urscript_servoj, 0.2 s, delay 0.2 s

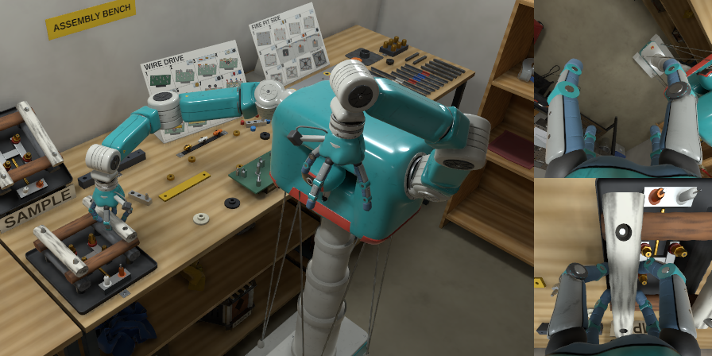R joints 60 59 -52 73 -100 92 -111, 538 -409 126, 0 -1 -100, 70 -71 0, 48, tips 0 -30 122, 31 0 122, 0 31 122, -30 0 122. L joints 140 53 -102 59 -47 116 -54, 433 237 577, 0 0 -100, 0 -100 0, 126, tips 0 73 123, 73 0 123, 0 -73 123, -73 0 123. Torso joints 516. Base. Camera 1156 681 1240, -60 -51 -62, -68 73 6
servoj([1.0545, 1.0382, -0.9125, 1.2793, -1.7490, 1.6068, -1.9458]) # right
rq_move(159) # right
set_thumb([0.000, -0.030, 0.122]) # right
set_index([0.031, 0.000, 0.122]) # right
set_middle([0.000, 0.031, 0.122]) # right
set_ring([-0.030, 0.000, 0.122]) # right
servoj([2.4372, 0.9301, -1.7745, 1.0244, -0.8124, 2.0228, -0.9445]) # left
rq_move(0) # left
set_thumb([0.000, 0.073, 0.123]) # left
set_index([0.073, 0.000, 0.123]) # left
set_middle([0.000, -0.073, 0.123]) # left
set_ring([-0.073, 0.000, 0.123]) # left
set_torso([0.516])
set_base([0.000, 0.000, 0.0000])

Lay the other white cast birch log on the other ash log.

servoj([1.0330, 1.0253, -0.9226, 1.2738, -1.7630, 1.5767, -1.9455]) # right
rq_move(188) # right
set_thumb([0.000, -0.008, 0.113]) # right
set_index([0.001, 0.000, 0.109]) # right
set_middle([0.001, 0.000, 0.108]) # right
set_ring([-0.001, 0.000, 0.109]) # right
servoj([2.4376, 0.9313, -1.7744, 1.0263, -0.8122, 2.0225, -0.9438]) # left
set_base([0.000, 0.000, -0.0001])
